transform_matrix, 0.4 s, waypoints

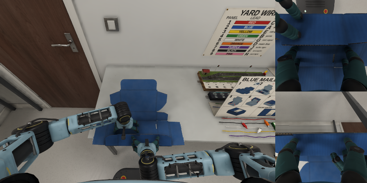R 294 -38 836, 62 0 -79, 0 100 0, 112, tips 19 -66 131, 19 66 131, -19 67 131, -19 -67 131. L 372 70 815, 4 0 -100, 0 100 0, 112, tips 19 66 131, 19 -66 131, -19 -66 131, -19 66 131. Base. Head 1 53. Camera 123 1 1505, 60 1 -80, 2 -100 0
right matrix: -0.786 -0.001 0.619 0.294 0.000 1.000 0.002 -0.038 -0.619 0.001 -0.786 0.836; gripper: 0.112; thumb: 0.019 -0.066 0.131; index: 0.019 0.066 0.131; middle: -0.019 0.067 0.131; ring: -0.019 -0.067 0.131
left matrix: -0.999 0.000 0.037 0.372 0.000 1.000 -0.002 0.070 -0.037 -0.002 -0.999 0.815; gripper: 0.112; thumb: 0.019 0.066 0.131; index: 0.019 -0.066 0.131; middle: -0.019 -0.066 0.131; ring: -0.019 0.066 0.131
base: 0.000 0.000 0.000
head: 0.015 0.930

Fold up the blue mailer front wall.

right matrix: -0.907 0.006 0.421 0.260 0.005 1.000 -0.003 -0.057 -0.421 0.000 -0.907 0.847; index: 0.019 0.065 0.131; middle: -0.019 0.064 0.132; ring: -0.019 -0.066 0.131
left matrix: -0.999 0.000 0.035 0.371 -0.001 1.000 -0.007 0.071 -0.035 -0.007 -0.999 0.810; thumb: 0.018 0.065 0.132; index: 0.019 -0.066 0.132; middle: -0.019 -0.065 0.132; ring: -0.019 0.065 0.132
